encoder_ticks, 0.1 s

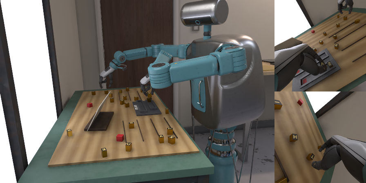R joints 103 64 -97 83 74 -48 4, 632 -433 65, 8 -25 -97, 95 31 0, 27, tips 15 18 124, 15 76 125, 6 43 74. L joints 91 1 -84 114 52 -98 114, 385 -113 75, -15 -25 -96, -99 -1 16, 8, tips 16 -31 124, 15 -63 126, 6 -45 63. Torso joints 227. Base. Camera 587 1141 401, -10 -97 -24, -99 12 -4
3217,2771,947,2995,2891,1500,2089,27,15,18,124,15,76,125,6,43,74,3088,2055,1090,3345,2640,936,3345,8,16,-31,124,15,-63,126,6,-45,63,227,0,0,2048

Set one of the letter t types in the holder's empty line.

3217,2770,946,2996,2890,1499,2089,27,15,17,124,15,77,125,6,43,74,3085,2052,1087,3343,2633,941,3342,0,16,-43,121,17,-50,122,6,-45,63,227,0,0,2048
